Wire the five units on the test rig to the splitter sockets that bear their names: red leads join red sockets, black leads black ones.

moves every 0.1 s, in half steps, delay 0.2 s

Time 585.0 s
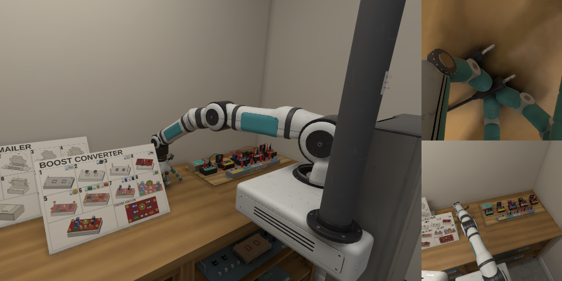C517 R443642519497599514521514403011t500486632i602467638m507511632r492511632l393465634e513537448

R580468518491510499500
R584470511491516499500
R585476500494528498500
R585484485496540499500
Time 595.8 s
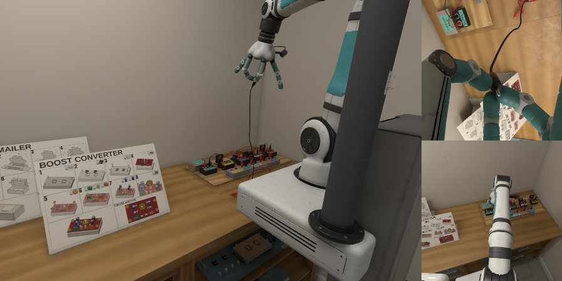C517 R545507488486595526445515418009t500487632i602467638m507511633r493509632l398467638e582451374

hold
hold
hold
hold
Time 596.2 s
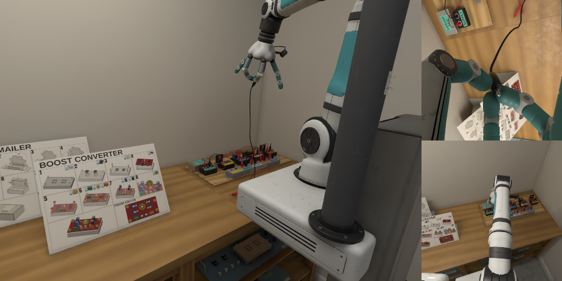C517 R545507488486595526445515418009t500487632i602467638m507511633r493509632l398467638e582451374

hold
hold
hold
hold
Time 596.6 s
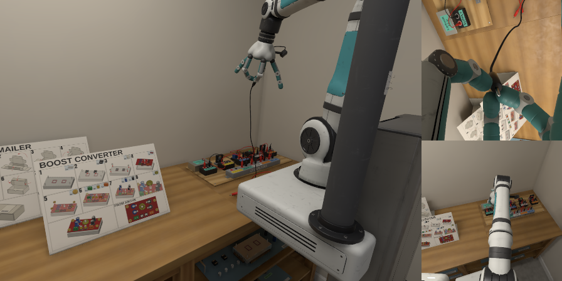C517 R545507488486595526445515418009t500487632i602467638m507511633r493509632l398467638e582451374

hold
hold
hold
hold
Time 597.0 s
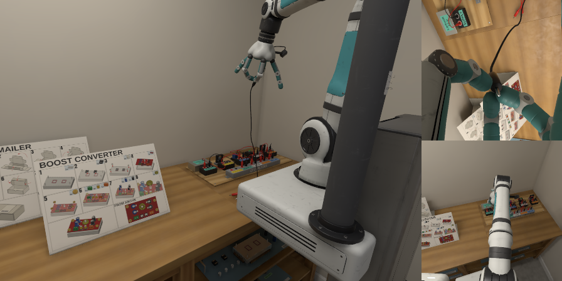C517 R545507488486595526445515418009t500487632i602467638m507511633r493509632l398467638e582451374

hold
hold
Rm499497497
hold
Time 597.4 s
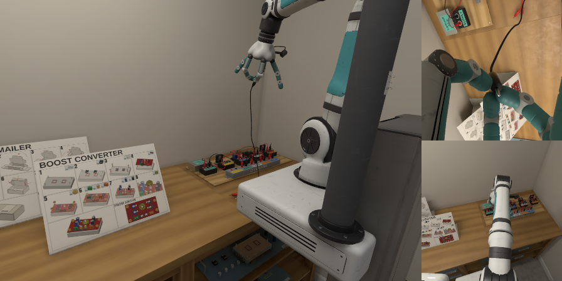C517 R545507488486595526445515418009t500487632i602467638m507511633r493509632l398467638e582451374

hold
hold
hold
hold
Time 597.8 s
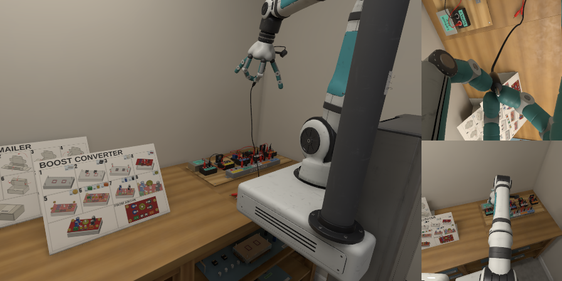C517 R545507488486595526445515418009t500487632i602467638m508511632r493509632l398467638e582451374

hold
hold
hold
hold
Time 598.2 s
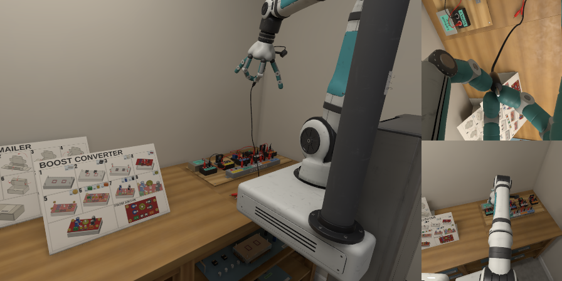C517 R545507488486595526445515418009t500487632i602467638m508511632r493509632l398467638e582451374

hold
R505498506
R510496514
R514492526
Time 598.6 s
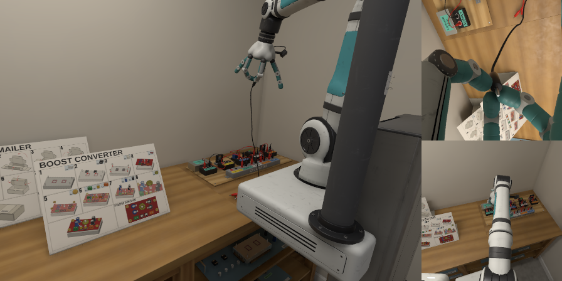C517 R545507488486595526445515418009t500487632i602467638m508511632r493509632l398467638e582451374

R518488534
R524486540502500501500
R525488541
R524486540502500501500
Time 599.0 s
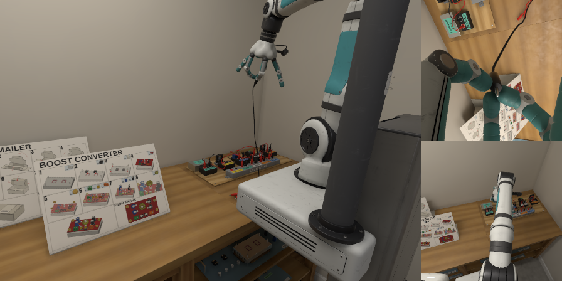C517 R548505494486595526445514418009t500487633i602467638m508511632r493509632l398467638e581451378

R521488536
R517490528
R512492518
R507496507
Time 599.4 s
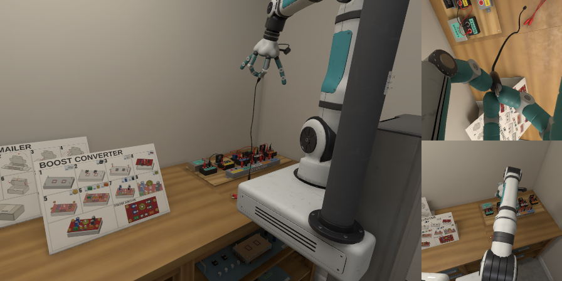C517 R552503502485595527445515418009t500487633i602467638m508511632r493509632l398467638e579450385

hold
R501498498502500501500
Rm497498498
hold
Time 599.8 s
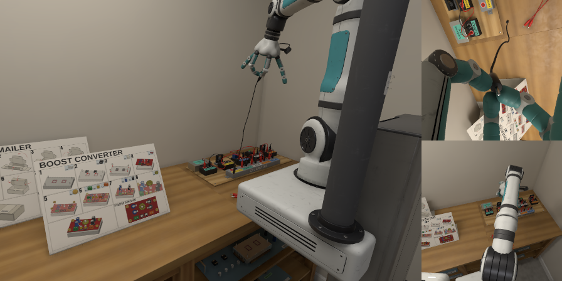C517 R553502504485595527445515418009t500487633i602467638m508511632r493509632l398467638e578450387

hold
hold
hold
hold
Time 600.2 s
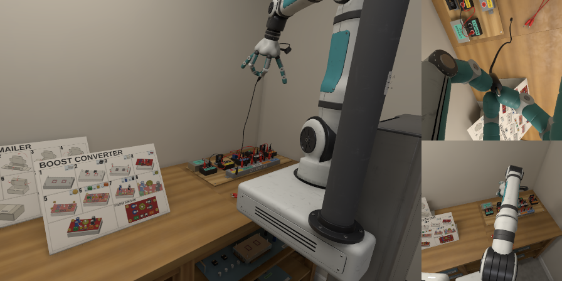C517 R553502504485595528445515418009t500487632i602467638m507511632r493509632l398467638e578450387

hold
hold
hold
hold
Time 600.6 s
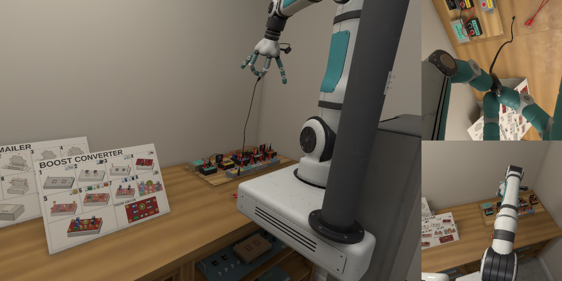C517 R553502504485595528445515418009t500487632i602467638m507511632r493509632l398467638e578450387

hold
hold
hold
hold
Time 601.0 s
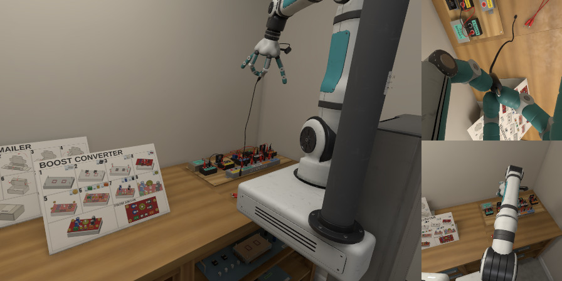C517 R553502504485595528445515418009t500487632i602467638m507511632r493509632l398467638e578450387

hold
hold
hold
hold
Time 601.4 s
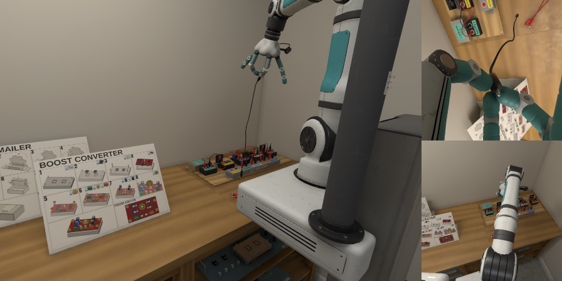C517 R553502504485595528445515418009t500487632i602467638m507511632r493509632l398467638e578450387

Rm499497499
hold
hold
hold
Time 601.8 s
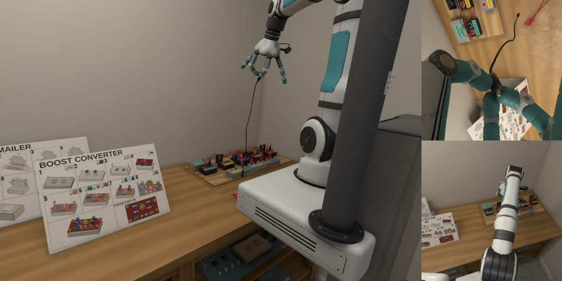C517 R553502504485595528445515418009t500487632i602467638m507511632r493509632l398467638e578450387

hold
hold
hold
hold
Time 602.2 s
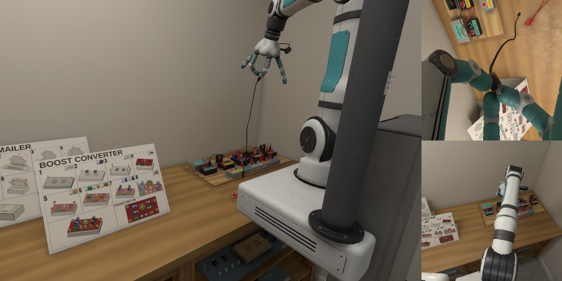C517 R553502504485595528445515418009t500487633i602467638m507511633r493509632l398467638e578450387

hold
hold
hold
hold
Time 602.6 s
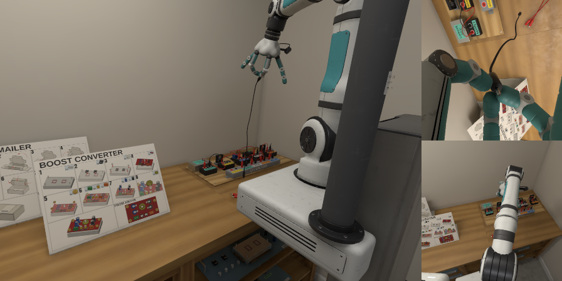C517 R553502504485595528445515418009t500487633i602467638m507511633r493509632l398467638e578450387

hold
hold
hold
hold
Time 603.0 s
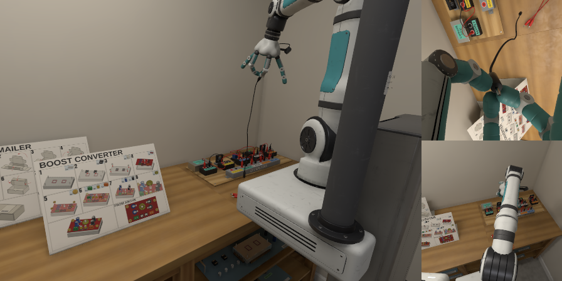C517 R553502504485595528445515418009t500487633i602467638m507511633r493509632l398467638e578450387

R492500494
R480500487
R462500477
R448500470m497498498
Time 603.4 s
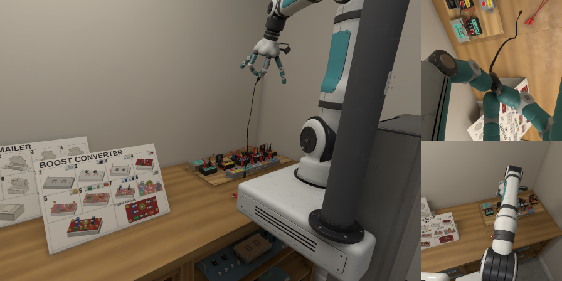C517 R552502503485595528445515418009t500487633i602467638m507511633r493509632l398467638e578450386

R440500464
R437500462498500499500
R434500462
R434500462
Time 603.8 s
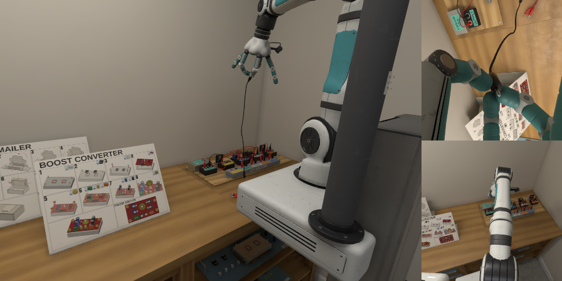C517 R540502497485595528445515418009t500487632i602467638m507511633r493509632l398467638e580450383

R434500462
R437500462
R437500462
R435500463
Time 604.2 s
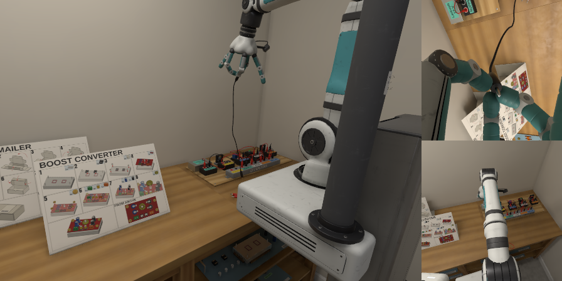C517 R525503488486595527445515418009t500487632i602467638m507511633r493509632l398467638e581450382

R435502463
R435502463
R445506467498500499500
R458512476
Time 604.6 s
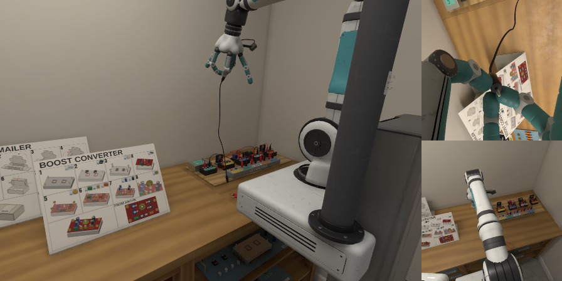C517 R511503480486595527444515418009t500487632i602467638m507511633r493509632l398467638e582450383

R481524492497500501500
R502536504497498501500
R518544512496498499500m499497497
R525548517497500498500
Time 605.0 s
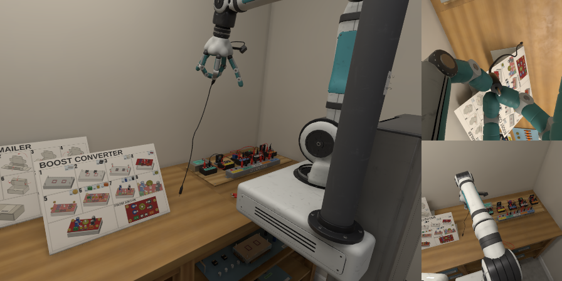C517 R503507476487596526445514418009t500487632i602467638m507511633r493509632l398467638e581450385

R530550523497502498500
R533550527497500498500
R536550532497500498500
R540550534497500498500
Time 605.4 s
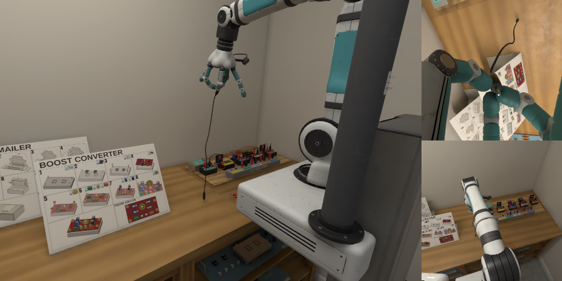C517 R508518480488597523445513418009t500487632i602467638m507511632r493509632l398467638e580450386

R541552535497500498500
R540552537497500498500
R541554540498500496500
R542558541498498496500
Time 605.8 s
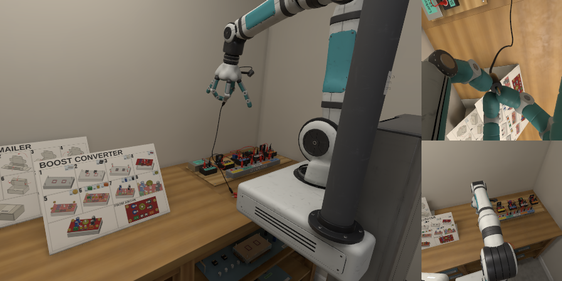C517 R516529488490597520445512417009t500487632i602467638m507511632r493509632l398467638e577450390

R545564545498498496500
R546568546495498497500
R546570546495498497500
R545570548498498496500
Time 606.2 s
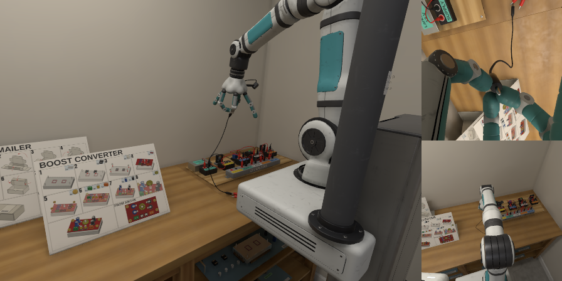C517 R525543497492598518447511416009t500487632i602467638m507511632r493509632l398467638e574451397

R545570548498498496500
R545570548496498495500
R546570546496498495500
R547570544498498496500
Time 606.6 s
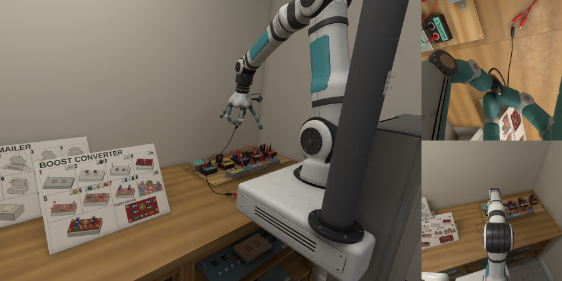C517 R534558507495599514448509415009t500487632i602467638m507511632r493509632l398467638e570453410

R550568541497500498500
R551570539497500498500
R551570539498498496500
R551570539496498495500
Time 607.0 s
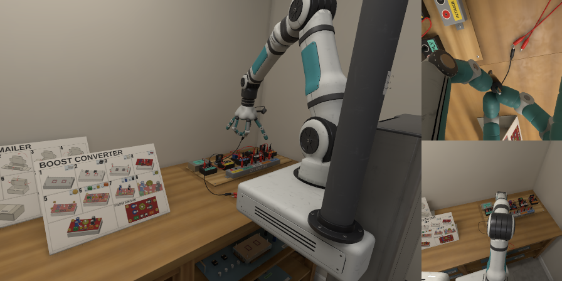C517 R544574517497599510449507414009t500487632i602467638m507511632r493509632l398467638e568458424

R551570539496500495500
R551572539498500496500
R550572536497500498500
R551570535497498498500
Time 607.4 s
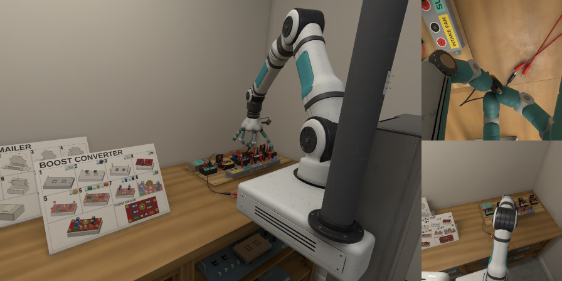C517 R555590526500600507450506413009t500487632i602467638m507511632r493509632l398467638e569466438

R554570532m498498499
R556572528498500499500
R556572528497500501500
R554572527497500501500
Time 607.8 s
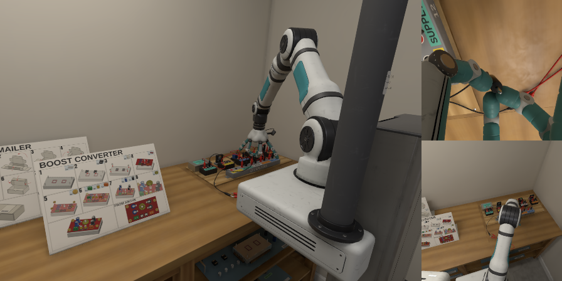C517 R566605534501600505451505413009t500487632i602467638m507511632r493509632l398467638e572476451

R554570527
R551568525500500500500m499498499
R546566521500500500500
R542562516
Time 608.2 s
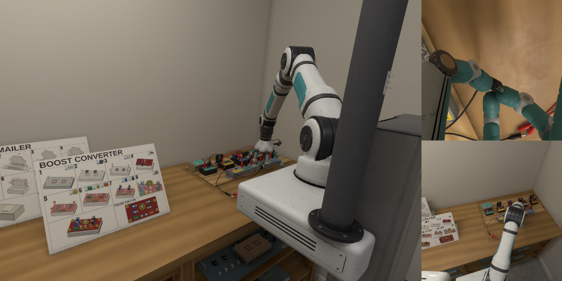C517 R577621540501600502451502413008t500487632i602467638m507511633r493509632l398467638e577489462

R535556512500500500500
R528550509
R519540503
R516540498
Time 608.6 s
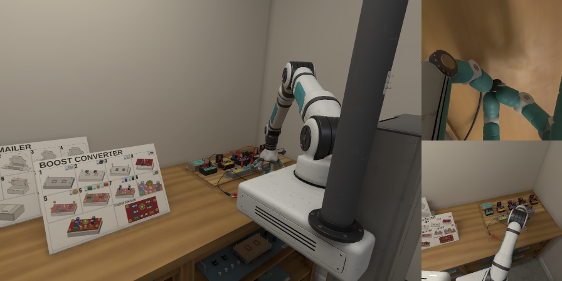C517 R586634544500600501451501413008t500488632i602467638m507510633r493509632l396468637e582501468

R510538500
R504536501l508496505
R501536498l508495505
R501536498l508495505
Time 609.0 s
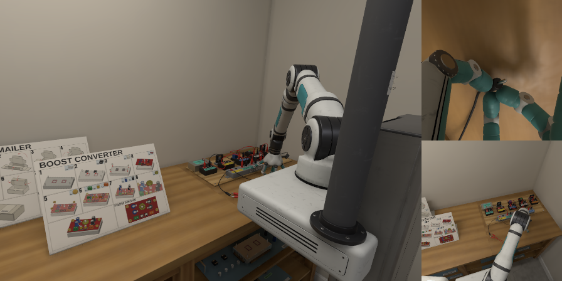C517 R590639544496600507453504412008t500487632i602467638m507510633r493509632l386471630e585503469

R499532502l508495506
R495528504l508495506
Rr501500500
Rl509495507
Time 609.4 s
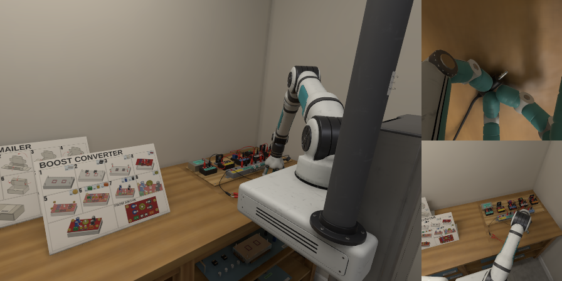C517 R591642543495599509454506411008t500487633i602467638m507510633r493508631l379468622e587504470

R491520506
hold
hold
R493512503
R497504498
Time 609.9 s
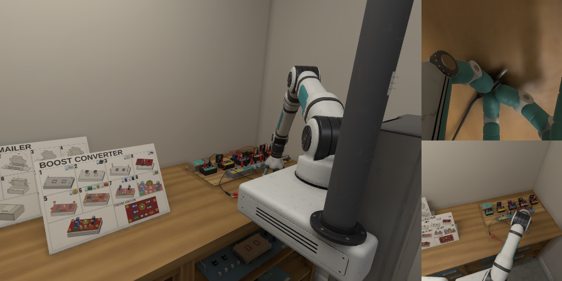C517 R591642543496599509454507411007t500488632i602467638m507510632r493508631l378468622e587504470

R502496489t500501500
R509492480l509497507
R510500471l508499507
R509508470m499498499r501500500l507501507
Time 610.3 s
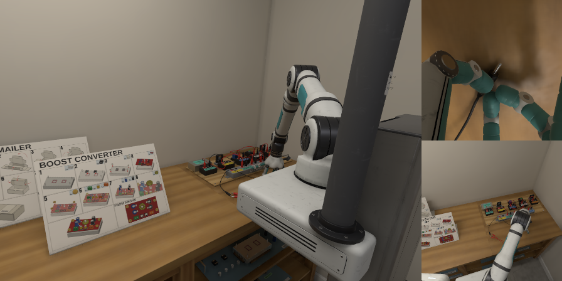C517 R591641542497600507453505412007t500489631i602467638m507510632r493508631l380464623e586503469

R505510482l505501505
R501512491t500500501i511496491m499499500r500501501l499500500
R501512496t500504501m497497500r502498501l499500499
R499510497
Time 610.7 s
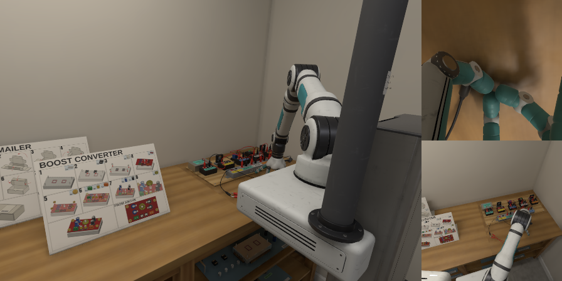C517 R594642537500600502451502413006t500489631i602467638m507509632r493508631l388464630e587503469

Rt500505500m496496500r503497500
Rt500504500m496496502r504496502
Rt500501500r504498502
Rt500503498i499500501m497498498r503499498l502501502
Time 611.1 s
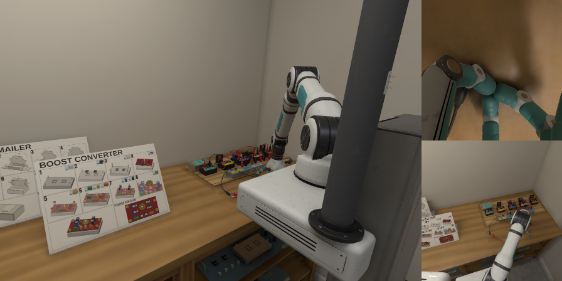C517 R594644537500600501451502413001t500493633i612464630m506507633r494506632l388464630e587504470

Rt500504497i497501503m496498497r503499497l505502505
Ri496501504l506502505
Ri496501504l506502505
R497490501t500502498m498499498r503500498l503501502
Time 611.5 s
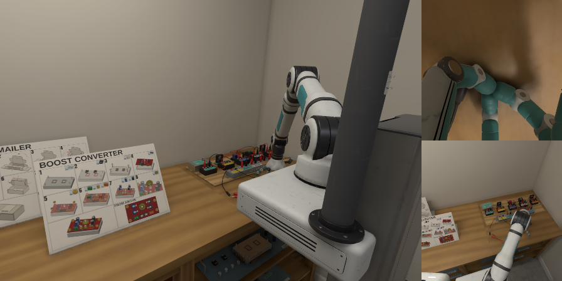C517 R594644537501600501451501413000t500494633i612464630m506505634r494505633l389464631e586504470

R495472504t500495499i501500499m501504499r499505499l498499498
R493456507t500488500i504499496m505509499r496509500l494498495
R492450509t500487500i504499497m505510499r495510500l493498494
R493462507
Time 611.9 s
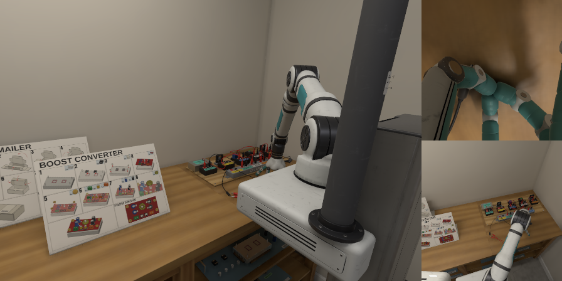C517 R593642538501600501451502413001t500493633i607465634m507506633r493506633l394466635e586503469

R496482502i504499496l498499498
Ri503499497
hold
hold
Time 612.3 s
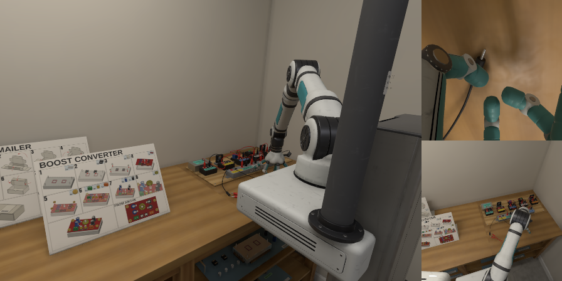C517 R592635539501600502451502413023t500481633i610464631m511516632r489515633l387464629e585499467

hold
hold
R498496496
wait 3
R501482496
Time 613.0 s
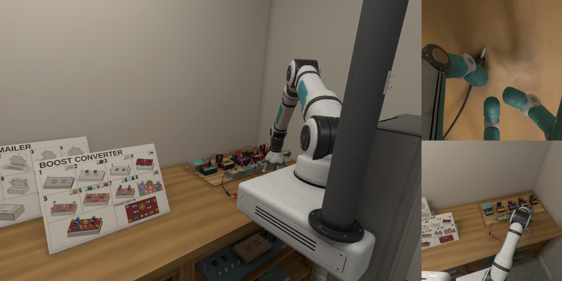C517 R591634539500600502451502413024t500480633i612464629m512516632r488516633l387463629e585499467

R499462494t500501500m499499500r501499500
R488440489500496500500
R472430481500490500500
R446446466500478500500
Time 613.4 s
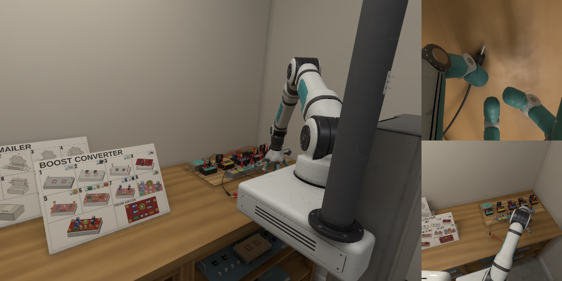C517 R591631539500600502451502413023t500480633i612464629m511516632r488516633l387463629e585496466

R421470449500468500500
R406490439500462500500
R401498435500460500500
R401502435500460500500
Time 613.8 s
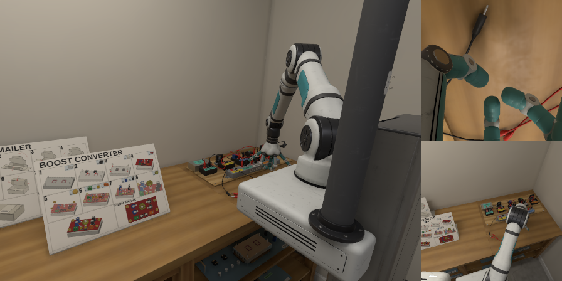C517 R581620532500600502465502407021t500481633i612464629m511515632r489515633l387463629e579485459

R410502441500464500500
R434502455499472502500
R459502472499482502500
R480500487
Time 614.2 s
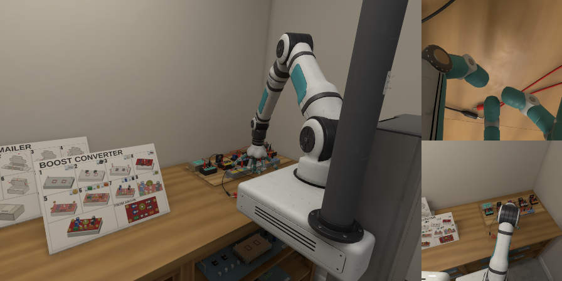C517 R560621519500600502493502400021t500481633i612464629m511515632r489515633l387463629e569479453

hold
R501498498500500500500
hold
hold
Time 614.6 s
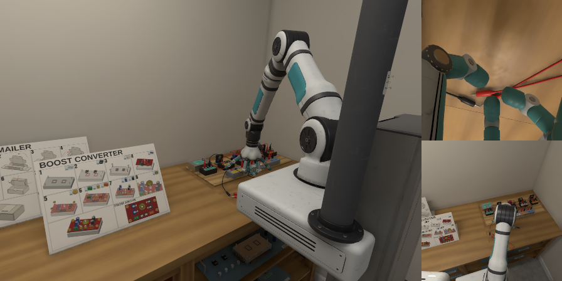C517 R554621515500600502501502400021t500481633i612464629m511515632r489515633l387463629e566478452

B500499500
B500494500
B500483500
B500470500
B500459500
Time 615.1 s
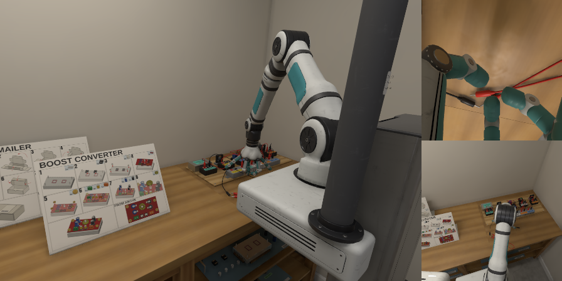C517 R555621516500600502501502400021t500481633i612464629m511515632r489515633l387463629e567478453

B501450500
B501443500
B501438500
B500436500
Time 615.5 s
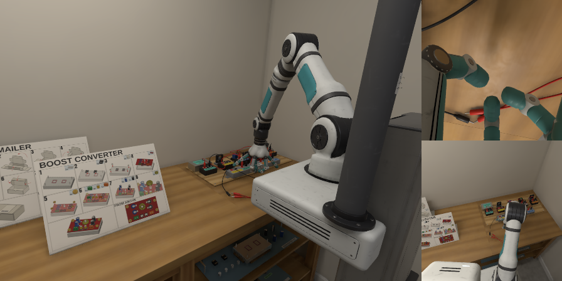C517 R568621526500600502501502400021t500481633i612464629m511515632r489515633l387463629e580478463

B500436500
B500439500
B500444500
B500451500
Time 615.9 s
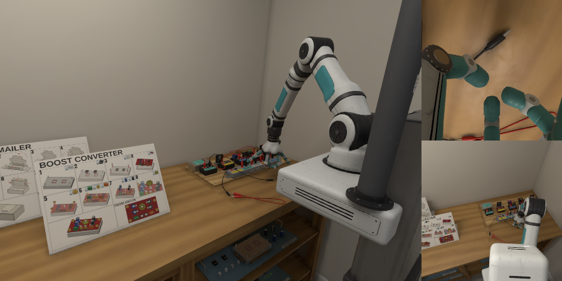C517 R589621543500600502501502400021t500481633i612464629m511515632r489515633l387463629e601478479

B500460500
B500472499
B500484499
hold
